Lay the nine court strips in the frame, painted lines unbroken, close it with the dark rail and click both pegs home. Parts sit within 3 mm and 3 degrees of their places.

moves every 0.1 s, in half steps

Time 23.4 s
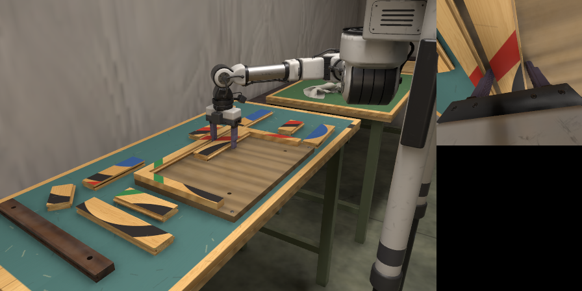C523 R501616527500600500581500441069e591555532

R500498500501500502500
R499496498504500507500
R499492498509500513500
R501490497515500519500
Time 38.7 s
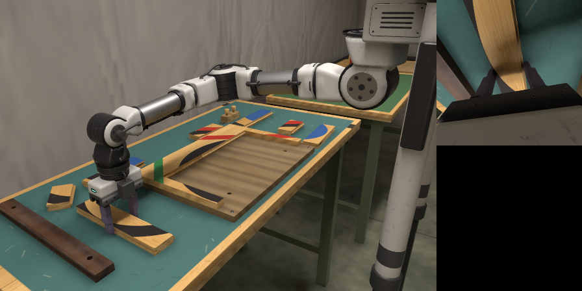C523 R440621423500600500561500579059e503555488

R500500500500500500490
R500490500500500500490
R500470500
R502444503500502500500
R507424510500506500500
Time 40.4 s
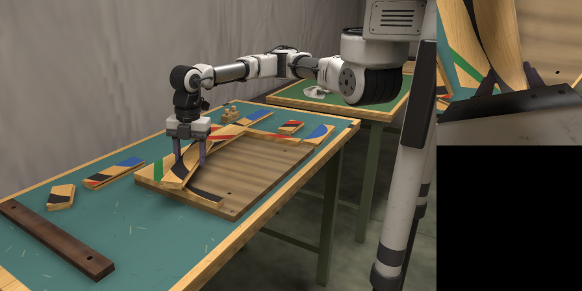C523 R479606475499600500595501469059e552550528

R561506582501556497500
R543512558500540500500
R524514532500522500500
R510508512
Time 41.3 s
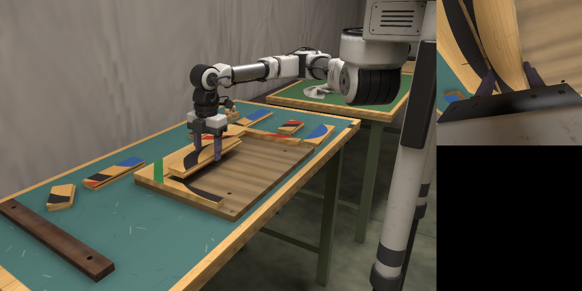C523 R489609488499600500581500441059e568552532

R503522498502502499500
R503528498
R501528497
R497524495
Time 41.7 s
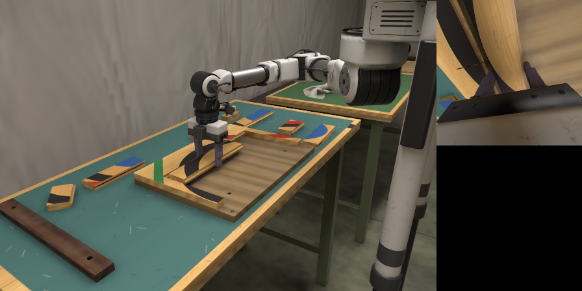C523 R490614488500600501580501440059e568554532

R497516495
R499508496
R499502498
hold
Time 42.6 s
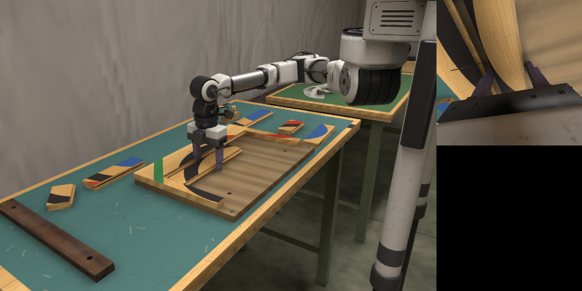C523 R489616487500600501580500440068e567555531

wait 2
R500498500502500503500
R500496500504500507500
R502492499509498513500
R502490499513498520500
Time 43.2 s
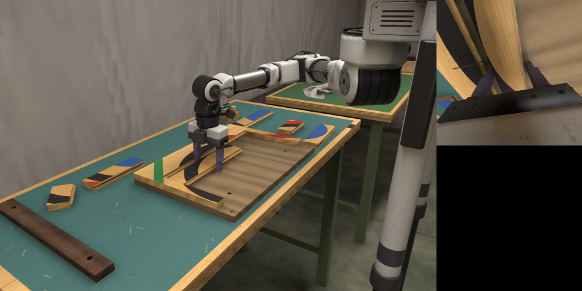C523 R489616487496600504580506441068e568555532

R502488499517500522500
R502488499516500521500
R497490502511500517500
R490494507507500510500
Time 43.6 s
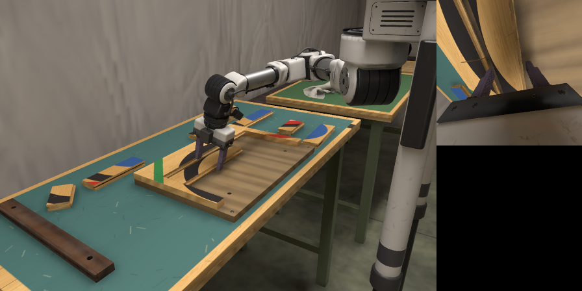C523 R489613487481597514579523443068e572553532

R482498512
R477500515
R478500517
R481500515
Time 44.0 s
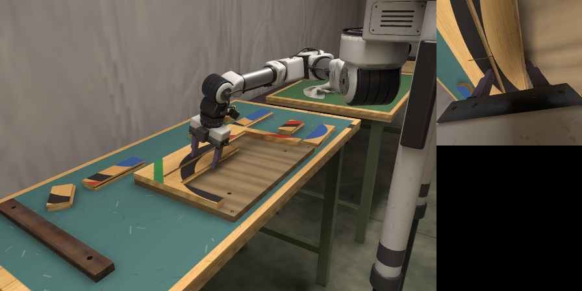C523 R485613489480597515578525443068e570553532

R488500510
R493500504501500502500e496508498
hold
hold
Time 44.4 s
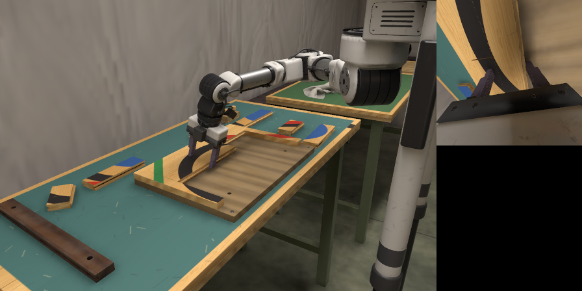C523 R484613490480597515578525443069e570554532

hold
R507494496499500498503
R515486490496500493500
R517468496489500483500
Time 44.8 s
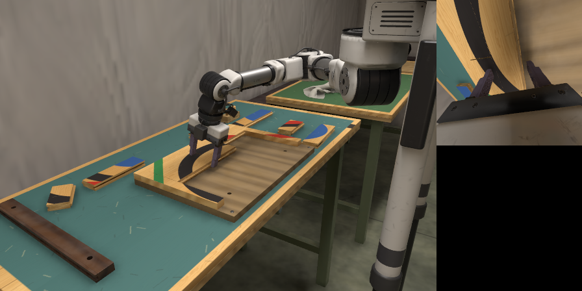C523 R486611489483598513579522442072e570553532

R510458512482500476500
R504466546484500479500
R501486578490502488500
R499500608496504493500
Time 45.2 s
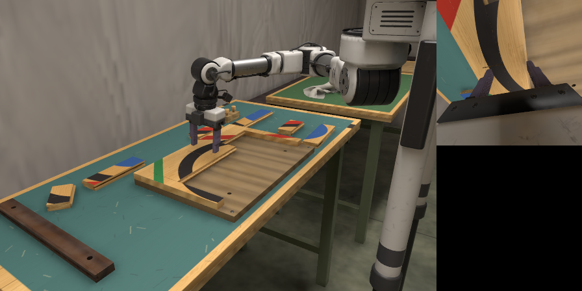C523 R487606500495600504580506440072e571549533

R498504621498504497500
R497504626498502497500
R497504626499502498500e517502501
R497506626499504498500e507506500
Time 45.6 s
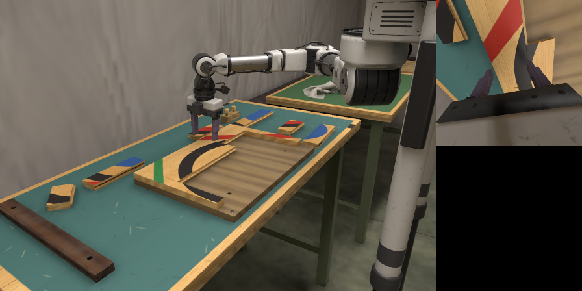C523 R486607525497600502579504439072e577549533

R499506625499504498500e500504500
R497504626499504496500e487502499
R496504625e476496499
R495504620499502498500
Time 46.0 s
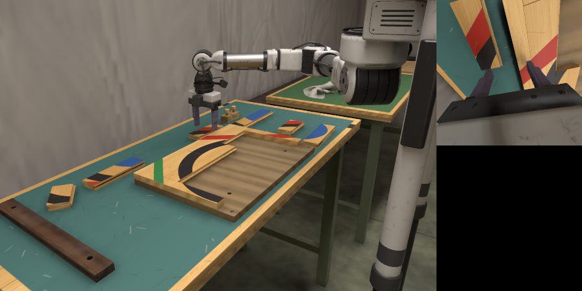C523 R486608551499600501578501437072e575549533

R496506610499504498500
R498502588
R498502559
R498500530
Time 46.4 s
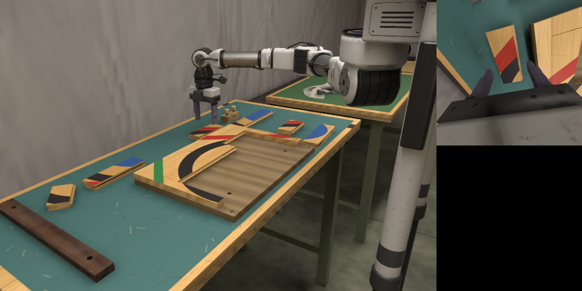C523 R485608567500600500576500436072e569549532

hold
hold
hold
R500518500
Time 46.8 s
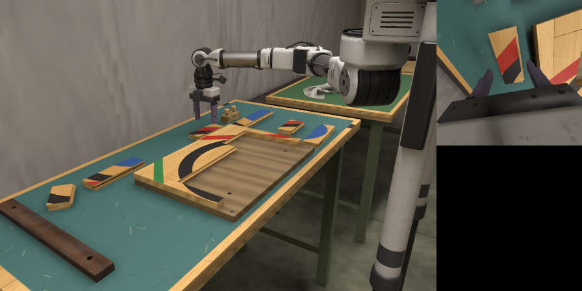C523 R485608567500600500577500436072e568549532

R503536501
R503550501
R503548501
R500542500
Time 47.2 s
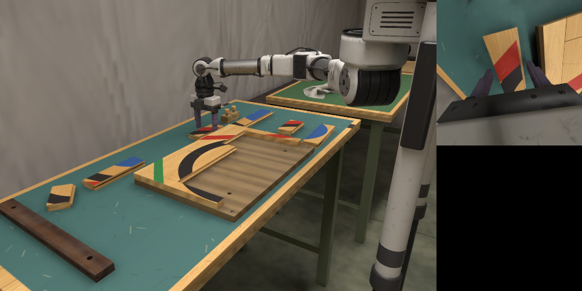C523 R486618567500600500577500436072e568553532

R500532500
R500518500
hold
hold
R500500500
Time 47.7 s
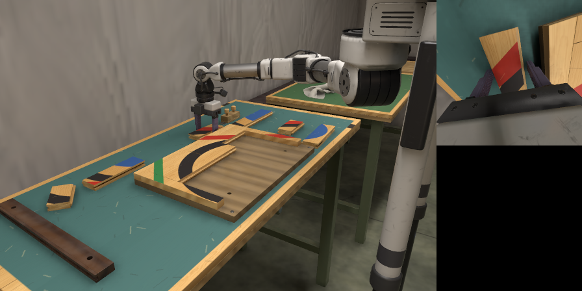C523 R486621567500600500577500436072e568555532

hold
R500500500500500500460
R500500500500500500460
R500500500500500500460
hold
R500500500500500500460
R500500500500500500490
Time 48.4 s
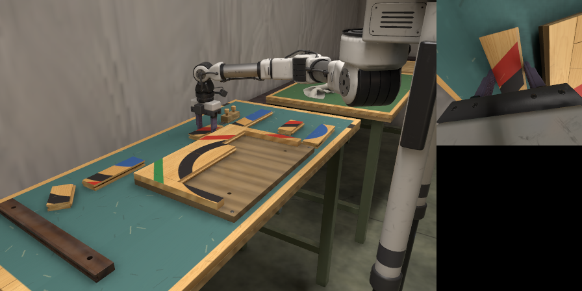C523 R486621567500600500577500436059e568555532

R500490500499500498490
R500472500499500498490
R501448497
R506428494
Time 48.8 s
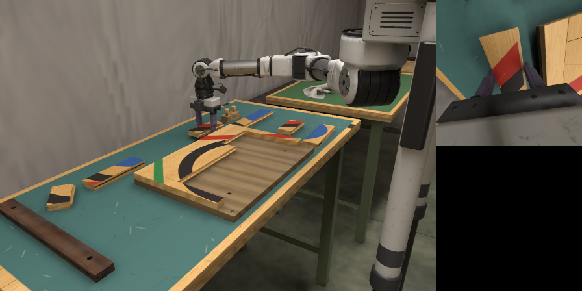C523 R486616567501600500577499436059e568552532

R520430480
R540454459
R560480439500498500500e582502504
R575494424498496501500e598506500
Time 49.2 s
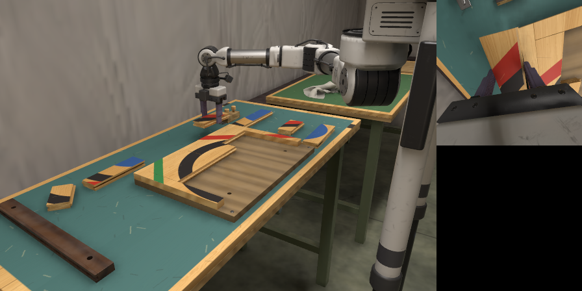C523 R493606560501600501577500436059e578548533

R583500415498496501500e601506493
R588504411499496498500e600508489
R585502411499496498500e597508484
R588504411497496499500e594508479
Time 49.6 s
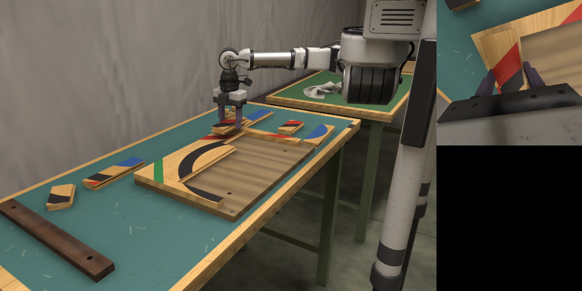C523 R510606543500600501579500438059e599549531

R584502413497496499500
R580502418
R566508430499498498500
R546514450499498498500
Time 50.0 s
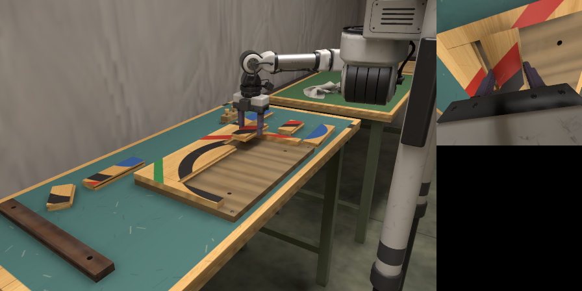C523 R525607527500600501580500440059e615550526

R525516472
hold
hold
hold
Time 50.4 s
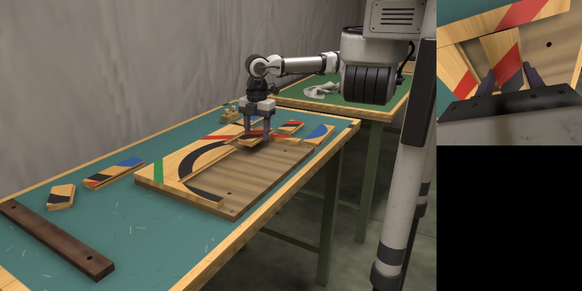C523 R528609523501600500580499440059e618551525

hold
R500516500501498502500
R499532498
R502536499
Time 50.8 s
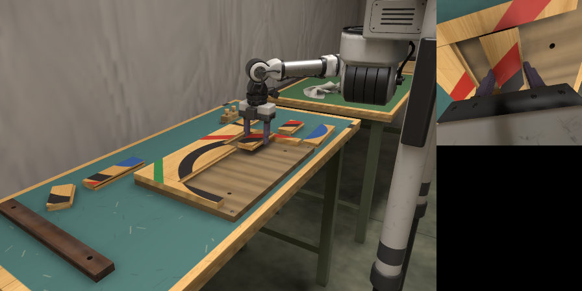C523 R528613523500600500581500441059e618552525

R502530503
R498518508
R490508511
R479502519
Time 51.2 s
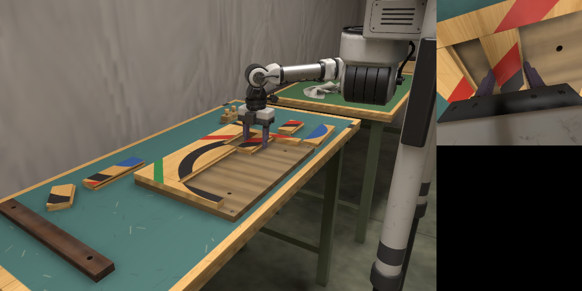C523 R527616524500600500581500441059e618554525

R470500524
R465500528e468508514
R468500524
R479500516
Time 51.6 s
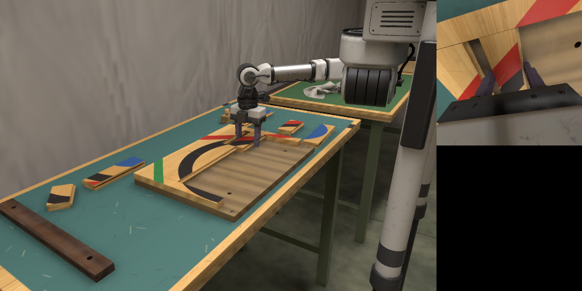C523 R521617529500600500581500441059e611555527

hold
hold
hold
R500500500500500500510
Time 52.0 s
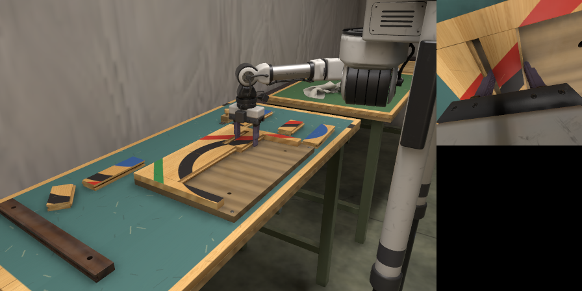C523 R520617529500600500581500441059e610555528

R500500500500500500509
hold
hold
R500500500502500503500
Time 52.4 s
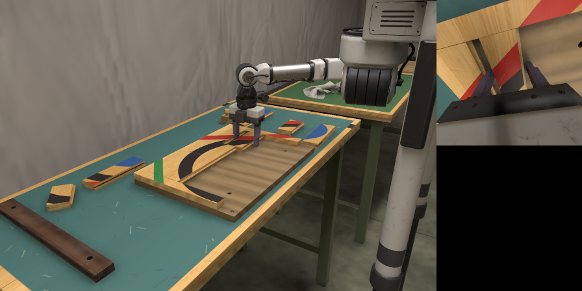C523 R520617529500600500581501441068e610555528

R500496500504500507500
R502492499509500513500
R502488499513500520500
R501488497517500522500
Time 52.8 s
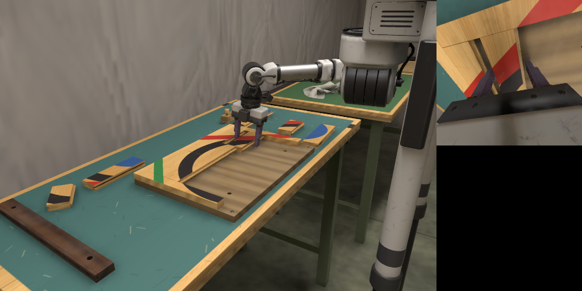C523 R521615529489599508580513441068e616556526

R499486498517500522500
R497490502513500516500
R491494508507500510500
R482498512
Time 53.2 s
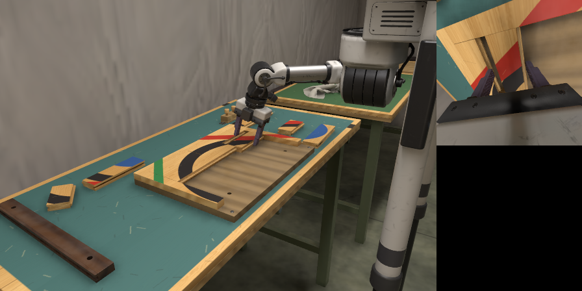C523 R519613530479597515578526443068e622557523

R477500515
R477500515
R481500515
R487500509
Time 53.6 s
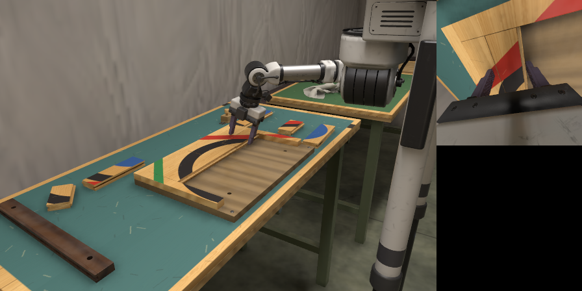C523 R515613533480597515578525443068e617557525

hold
R497500502501500502500
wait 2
R507494496499500498503
R516486492496500493500
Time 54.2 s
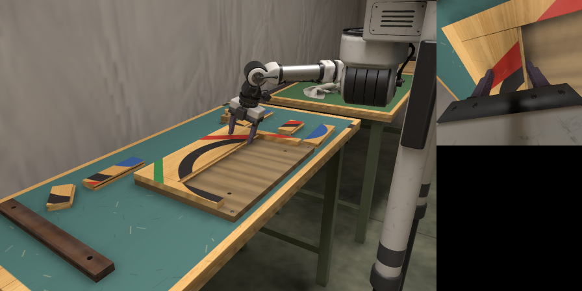C523 R515613533480597515578525443068e617557525

R523470495489500483500
R527458504482500476500
R541466526484500479500e499474503
R561486549490498488500
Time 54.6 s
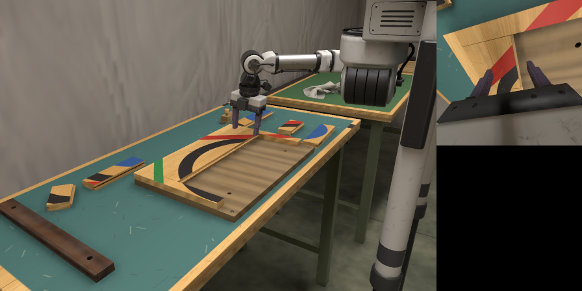C523 R521606534493600505581509442072e615550526

R580500567496498493500
R589504578
R592506581498498497500
R594506582498498497500
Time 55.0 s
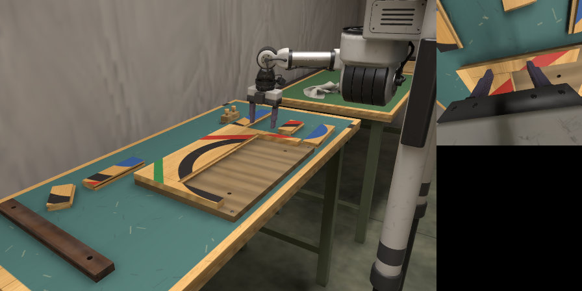C523 R538607548496600503582505442072e626549521

R594506582497498495500e538500475
R594506582e535500477
R589506578499500496500e524500482
R583504572499498496500
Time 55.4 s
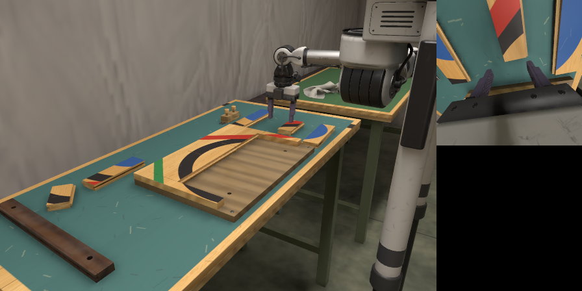C523 R557608565498600501582502443072e634550516

R563502556
R544506538499500498500
R520502520
hold
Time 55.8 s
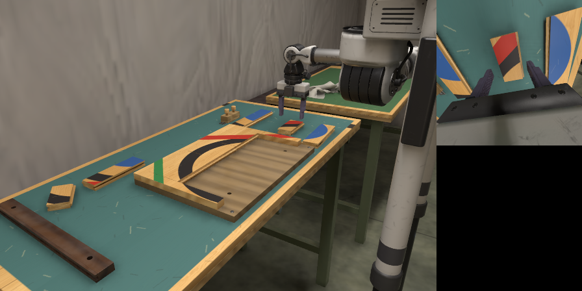C523 R567608573499600500583501444072e635549515

hold
hold
R501516497501500497500
R501534497
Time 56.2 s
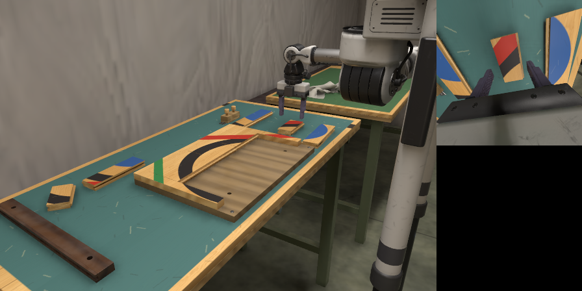C523 R567609573500600500583500444072e635549515

R501548497
R502548499
R502542499
R500532500
